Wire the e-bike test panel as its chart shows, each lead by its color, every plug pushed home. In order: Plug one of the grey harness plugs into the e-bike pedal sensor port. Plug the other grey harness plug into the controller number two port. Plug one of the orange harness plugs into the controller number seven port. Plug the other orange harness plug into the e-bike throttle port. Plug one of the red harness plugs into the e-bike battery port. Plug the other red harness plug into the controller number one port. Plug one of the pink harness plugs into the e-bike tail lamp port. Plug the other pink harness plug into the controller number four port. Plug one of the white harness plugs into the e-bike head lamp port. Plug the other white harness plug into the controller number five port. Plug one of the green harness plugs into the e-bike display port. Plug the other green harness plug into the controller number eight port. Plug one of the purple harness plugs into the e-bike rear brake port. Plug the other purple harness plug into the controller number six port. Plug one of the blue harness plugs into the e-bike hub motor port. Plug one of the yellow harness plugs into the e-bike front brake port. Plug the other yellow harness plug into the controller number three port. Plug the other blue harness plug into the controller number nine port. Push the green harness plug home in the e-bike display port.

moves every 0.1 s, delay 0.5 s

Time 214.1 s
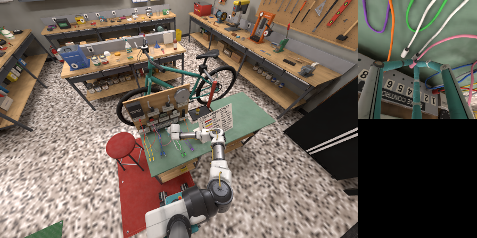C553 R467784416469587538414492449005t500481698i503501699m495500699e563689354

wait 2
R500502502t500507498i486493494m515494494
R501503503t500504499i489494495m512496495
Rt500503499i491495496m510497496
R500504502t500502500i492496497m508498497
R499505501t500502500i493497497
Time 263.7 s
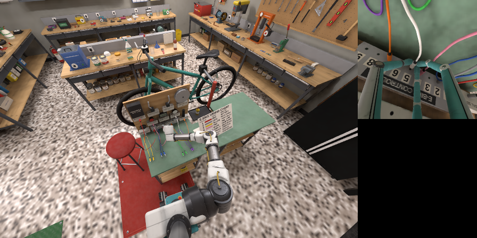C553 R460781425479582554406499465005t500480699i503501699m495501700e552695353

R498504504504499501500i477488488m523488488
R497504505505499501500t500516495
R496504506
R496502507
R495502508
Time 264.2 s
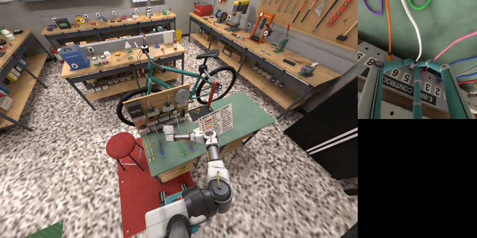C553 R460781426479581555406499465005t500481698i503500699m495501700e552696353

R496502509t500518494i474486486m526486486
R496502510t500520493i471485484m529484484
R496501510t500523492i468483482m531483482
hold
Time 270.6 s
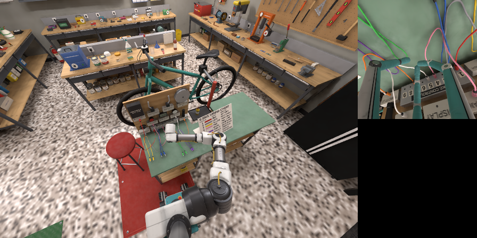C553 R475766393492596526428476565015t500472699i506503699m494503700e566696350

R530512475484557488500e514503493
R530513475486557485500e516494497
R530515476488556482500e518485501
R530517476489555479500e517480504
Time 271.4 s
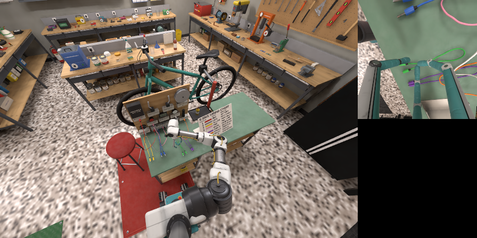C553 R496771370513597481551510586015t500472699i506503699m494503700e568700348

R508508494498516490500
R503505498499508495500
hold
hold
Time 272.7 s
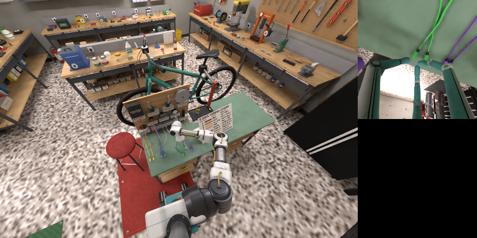C553 R509779359523587457595490530015t500472699i506503699m494503700e568696349

hold
hold
R499504502t500498500
R499504502500501499500t500497501
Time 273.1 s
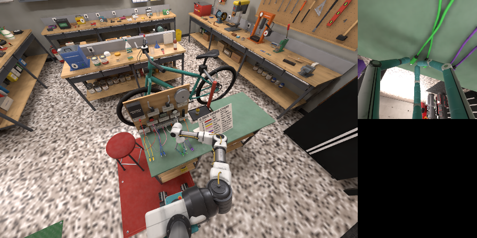C553 R509786358522588457596490527015t500472699i506503699m494503700e567699348

Rt500496501
Rt500495502
Rt500494502
Rt500504500i496498500m504498500
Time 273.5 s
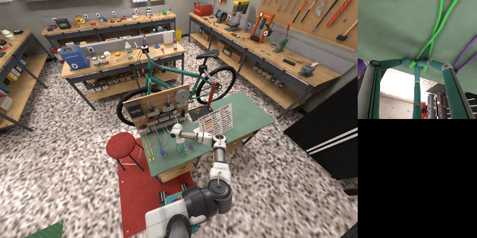C553 R509788359521588457596490528014t500472699i506503699m494503700e567700348

Rt500505500
Rt500505500
R500505502t500505500
R500506502t500505500
R500507501
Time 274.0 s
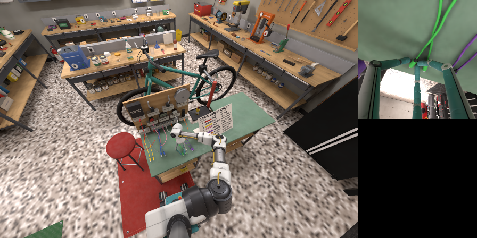C553 R509788359521588457596490527014t500472700i506502699m494503700e567700349

Rt500503499i494497497m507497497
R501507502t500510497i485492493m517491492
R501507502t500516494i477487488m525487487
Rt500518494i475486487m526486486
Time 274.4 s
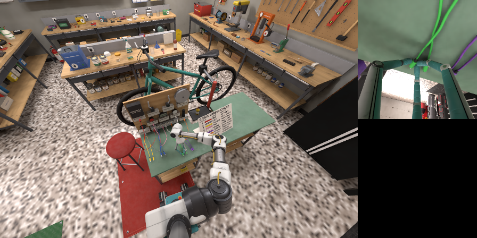C553 R508788359521588457596490527009t500478699i505502700m495502701e567700349

hold
Rt500516496
hold
hold
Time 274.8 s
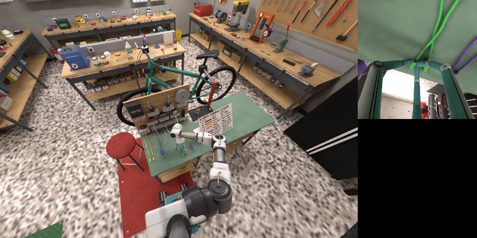C553 R509789359521588457596490527005t500481698i503501699m496501700e567700349

R501504501
R501503501
R501502501t500516495
R500501501
R500500501
R500499502500499500500t500513496i479489490m522489489
R500494503500495500500t500510497i482491492m519491491
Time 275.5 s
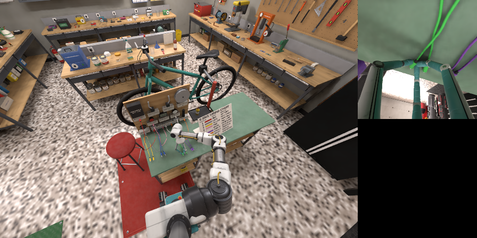C553 R509788359521588457596490527005t500481698i503501699m496500699e567700348

R503489504500490500500
R509486506499483501500
R515487509498479501500
R515493509498482500500
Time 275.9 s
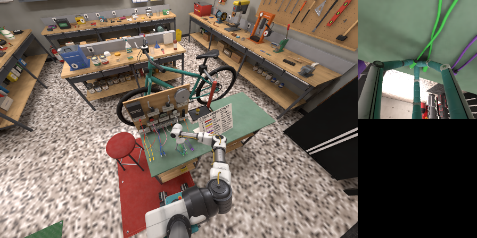C553 R509788358521588457596490527005t500481698i503501699m496500699e567700348

R511500507499487500500
R505506505
R501509503
R499508502
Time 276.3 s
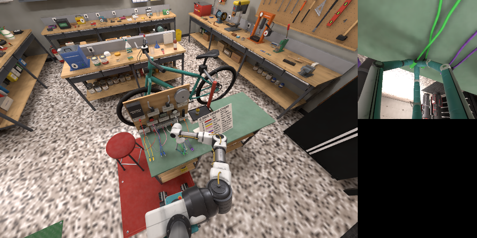C553 R512784360526588460592491539005t500481698i504501699m496501700e568697349

hold
hold
hold
R499502502t500509498i484492493m517492493
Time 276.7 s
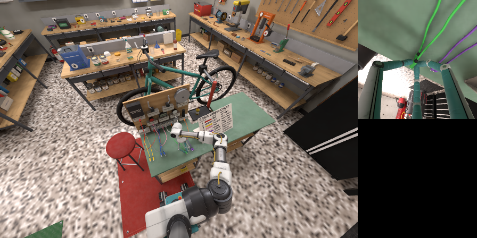C553 R516783362531588463585492552005t500481698i504501699m496501700e568697349

R499503502t500506499i487494495m514494495
R500504502t500504500i490495496m511495496
R499505502t500503500i491496497m510496496
R499506501t500503499i492497497m508497496
R499506501t500502499i493497497m507497497e513495498
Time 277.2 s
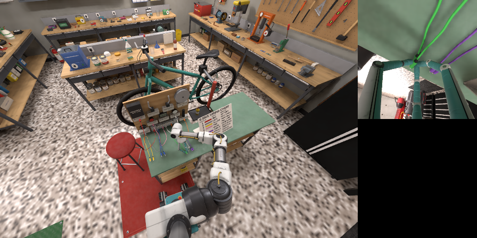C553 R516785362531588463585492552005t500481698i504501699m496501700e568697349

R499506501m508497497
hold
Rt500503500
hold
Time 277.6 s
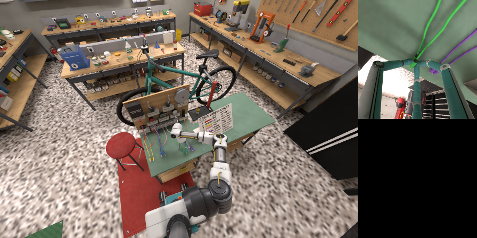C553 R516785362531588463585492552007t500479699i504501700m496501700e568697349

Ri494498498
Rm507498497
hold
R499502502t500506498i490495496m512495495
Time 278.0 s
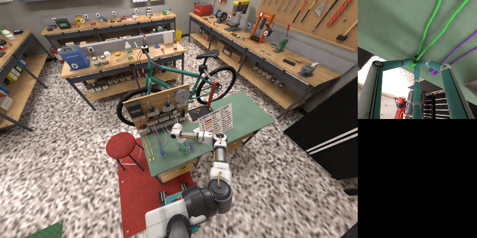C553 R516786362531588463585492552007t500478699i504501699m495501700e568697349

R499501502t500511497i484492493m518492493
R499500502t500512496i482491491m519490491
R498499502
R498496501m519490491
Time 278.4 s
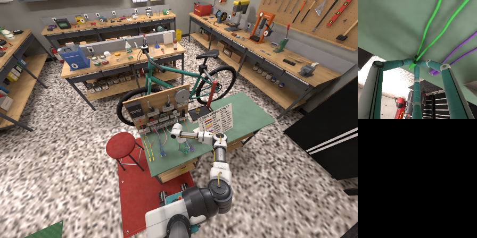C553 R516786362531588463585492552007t500479699i504501700m495501700e568697349

R498492501499499500500i482491492
R498484502498498499500e513485502
R496474503497496497500e507472509
R495461504496494496500e501458516
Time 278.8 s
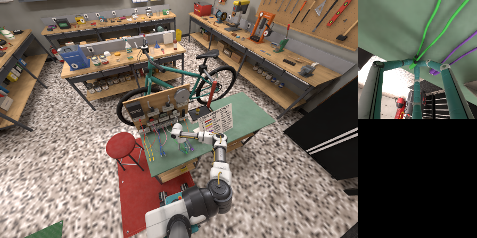C553 R516786362531588463585492552006t500480698i504501699m496501700e568697349

R493450504494492494500t500511497e495445520
R493442504492491494500e489436521
R493438504491490493500e487430518
R492435505491488497500t500513496i480490490m521489490e490426513
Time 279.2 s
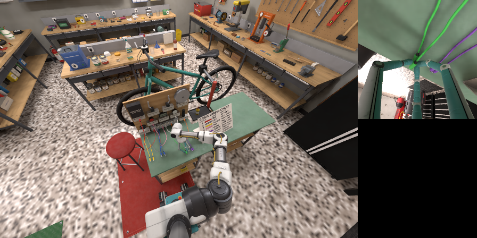C553 R516782362532587463584492553005t500480698i504500699m496501700e567693351

R492433505492483502500t500515495i477489488m524488488
R492429505493476511500t500511497i482491492m519490491
R492426504494469519500e525420491
R492424505495463524500t500512497i481490491m520490491e534415484
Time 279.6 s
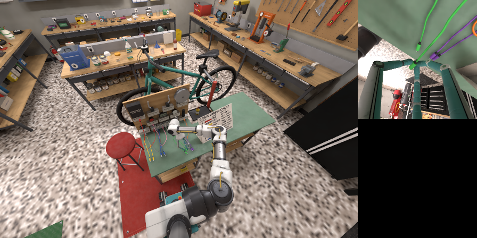C553 R515764362541582461578491562005t500480698i504500699m496501700e560674358

R491422505496459525500t500514496i478489489m522488489e538424479
R489427505497456524500t500516495i476488488m525487487
R485433510499452523500t500517495i475487487m526486487
R479450517501449521500
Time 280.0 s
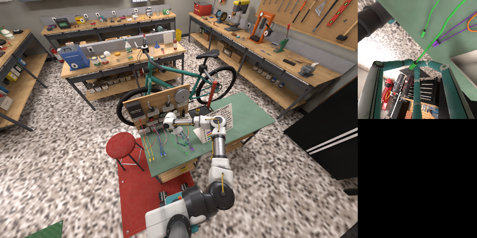C553 R513737364544583465558503581005t500481698i504501699m496501700e560654360

R471472525504447519500
R464498532506447517500e516505495
R458521538507448514500e509513500
R456536540509450511500e503524504
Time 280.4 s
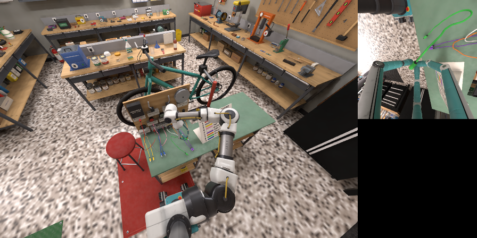C553 R509715366533592480516516598005t500481698i503500699m496501700e569634355

R454543542511451508500e502529505
R455547542513452506500
R456549542515452504500
R460551541517453502500
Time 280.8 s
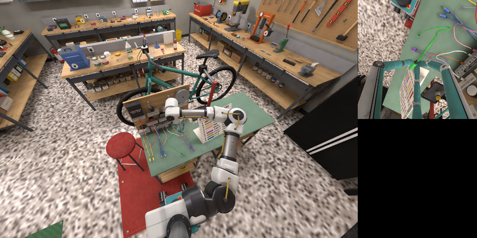C553 R499706376518598501453508588005t500481698i504500699m496501700e571636355

R464553540519454500500
R469556538520456498500e506527500
R473557537521458496500
R477553535519463495500
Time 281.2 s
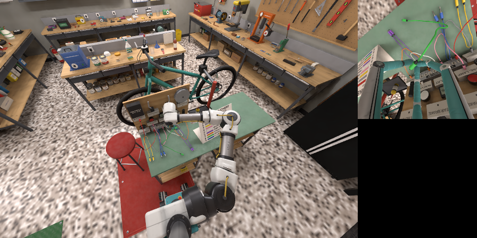C553 R483720391503598519413493548005t500481698i504500699m496501700e567647358

R481544533516470495500
R483532531512480496500
R485523530507489498500
R486515528
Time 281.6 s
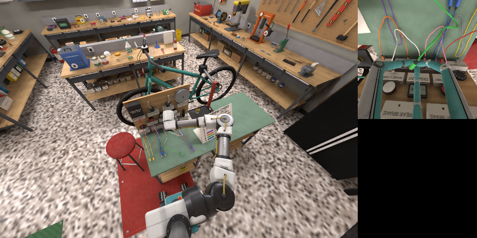C553 R471737405488592537401490495005t500481698i504500699m496501700e564657359

R488510526t500510497i482491492m519490491
R491507519
hold
R497503506
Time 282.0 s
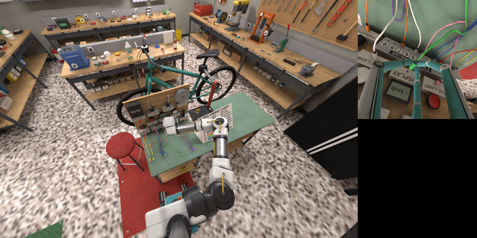C553 R463750417479585548408499460005t500481698i504500699m496501700e560665360

hold
hold
hold
hold
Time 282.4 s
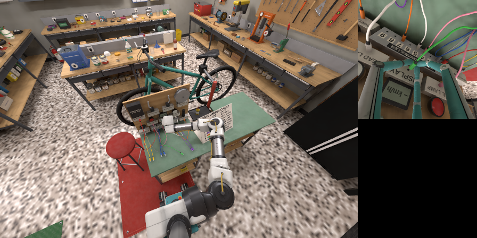C553 R460753424478585548409500459005t500481698i504501700m496501700e555666360

hold
R499502504497498498500t500514496i478489489m522488489
R499502508494497497500i477489489m523488489e503484501
R497502510494497497500m523488488
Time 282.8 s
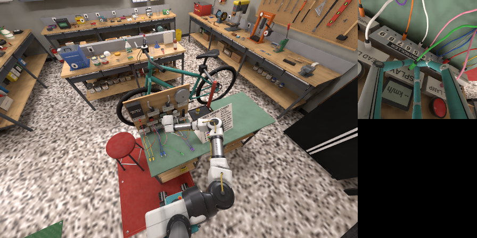C553 R460753424478585548409500459005t500481698i504501700m496501700e555666361

R496502509
R496502508
R496501508499500499500
R496501509
R496501509
R496501508t500517494i474487486m526486486
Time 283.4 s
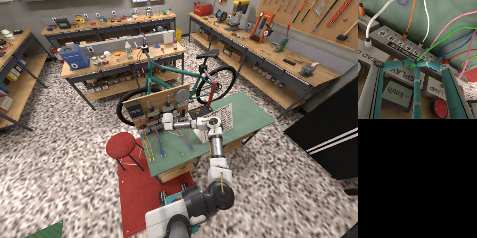C553 R460753426479588543410500457005t500481698i504501699m496501700e552664361

Rt500519493i471485484m528484484
R497501505t500521492i468484482m531482482
R498502503t500521493
hold
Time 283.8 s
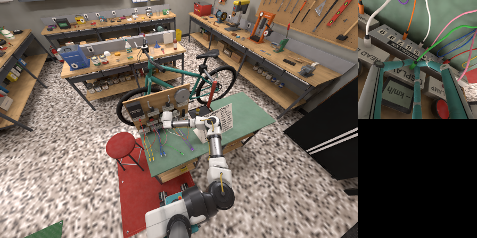C553 R459753428480589542410500457005t500481698i504500700m497501699e550664362

hold
hold
R498502503t500525491i464481478m535480478
Ri463481477m536479477
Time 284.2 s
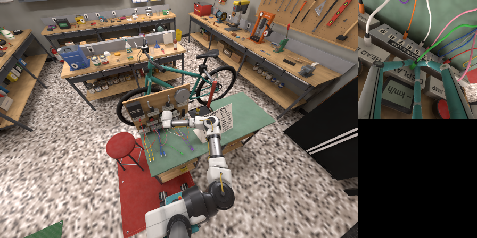C553 R459753428480589542410500457004t500482697i504500699m497501699e549664362

R497502505
R496502507
R495502509t500526490i462481477
R494501510
R494500511t500525491
R493500512
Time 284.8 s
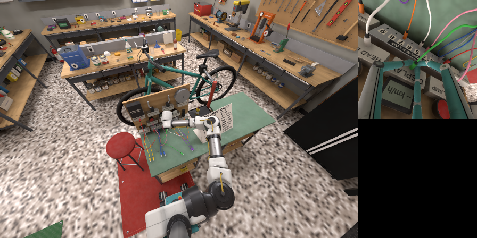C553 R459753428480589542410500457004t500482697i504500699m498501699e549664362

Rt500521493m528480482
Rt500521492i465489480
Rt500492504i504509504m485497507
Rt500495505
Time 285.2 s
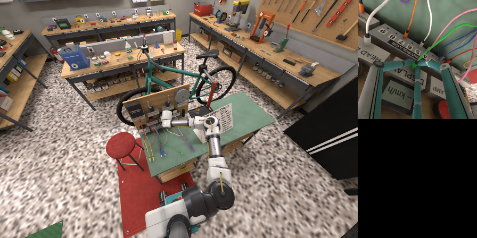C553 R459753430480589542410500457004t500488695i501492697m505501696e547664362

R498501502t500494503i505507504m489494504
Rt500511496i490498496m512486492
Rt500523491i480492488m521481484
R498501502i478491488m525480483
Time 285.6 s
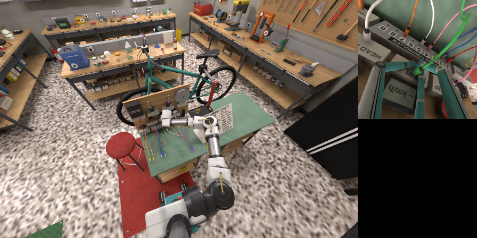C553 R458753431480589542410500457014t500488696i491491694m515503694e547664362

Rt500512496i488497495m513485491
Rt500486502i512510506m485500504
R498500505m485500504
Rt500486502m485500503
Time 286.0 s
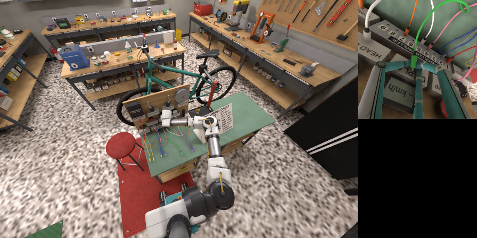C553 R458753431480589542410500457013t500489697i488490692m512501695e547664362

Rt500493501i512511505m486500502
Rm483495502
Rm481495502
Ri506509503m480496503
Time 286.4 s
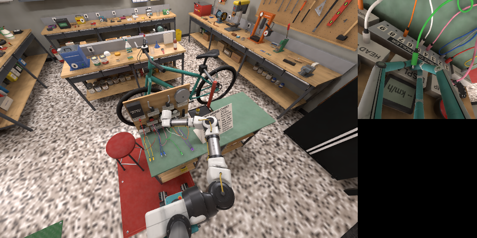C553 R458752431480588542410500457014t500476699i493492695m505504698e547664362

Rm479496503
Rm477497504
Rm477498504
Rm477498504
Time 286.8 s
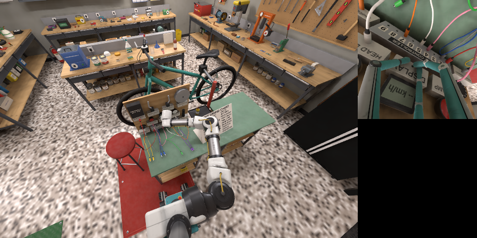C553 R458753431480588542410500457013t500471700i502496697m500505698e547664362

Rm477498504
hold
hold
Rm484499503
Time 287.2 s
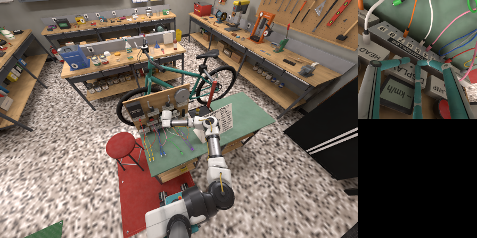C553 R458753430480588542410500456014t500471700i507503700m497503699e547664362

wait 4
Rm486499503
hold
hold
hold
R498494503
R500489497
R504482486m492500502
R510481475498503500500m495501501
R515483465493512503500
R517486460488524505500e534483494
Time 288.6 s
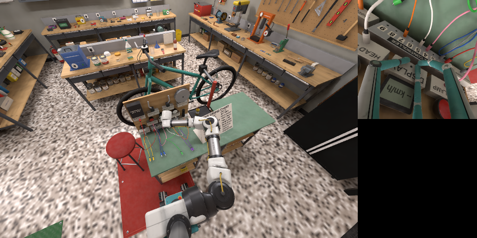C553 R458753430479588542410500456014t500471700i508503700m498503699e548664362

R518490457482538507500e526485495
R519494456479548508500e521488496
R520499456478554507500e519493496
R522504457478557505500e516496497
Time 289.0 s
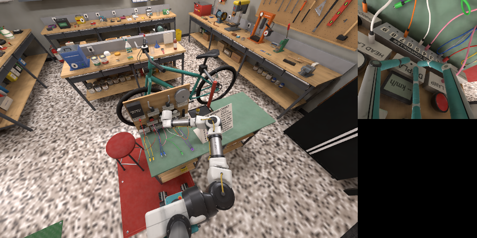C553 R461747424480588542409500458018t500471700i506503699m489502701e555661361

R523510460480559502500e513499497
R524515463482560499500e512502497
R525522466484560496500e512504497
R527529468486560494500e512508497
